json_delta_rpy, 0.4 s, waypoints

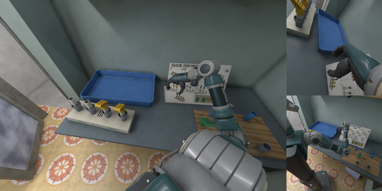R 357 -470 1025, 3 3 -100, 96 27 4, 56, tips 14 11 124, 24 82 125, 7 82 126, -10 40 66, -22 39 59. Base. Head -37 48. Camera 114 -53 1476, 53 -40 -75, -60 -80 0

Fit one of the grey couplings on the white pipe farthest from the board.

{"arm": {"position": {"x": -126.2, "y": -95.9, "z": -23.1}, "rotation": {"roll": -0.5, "pitch": 1.1, "yaw": -15.8}, "thumb": {"thumb_x": 0.1, "thumb_y": 0.1, "thumb_z": 0.0}, "index": {"index_x": 0.0, "index_y": 0.2, "index_z": 0.0}, "middle": {"middle_x": 0.0, "middle_y": 0.1, "middle_z": 0.0}, "ring": {"ring_x": 0.0, "ring_y": 0.0, "ring_z": 0.1}, "little": {"little_x": 0.2, "little_y": 0.0, "little_z": -0.4}}}
